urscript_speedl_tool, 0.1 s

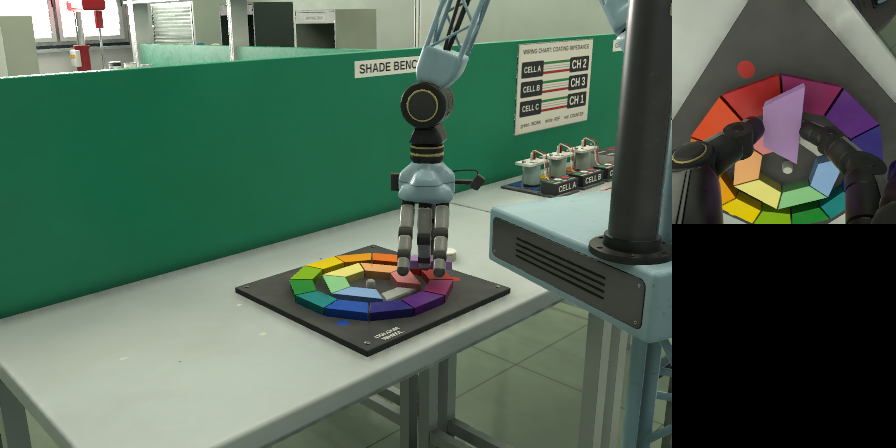R 156 429 1230, 0 100 -2, -19 -2 -98, 35, tips 0 -33 177, 30 125 157, 0 26 178, -30 125 157. Base. Camera 496, -1 29 96, 100 3 0

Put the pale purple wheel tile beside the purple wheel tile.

speedl(in_tool([-0.125, 0.078, 0.025, -0.01, 0.03, -1.83]), a=5)
rq_move(220)
set_thumb([0.000, 0.000, 0.000])
set_index([0.000, 0.000, 0.000])
set_middle([0.000, 0.000, 0.000])
set_ring([0.000, 0.000, 0.000])
set_base([0.000, 0.000, 0.00])
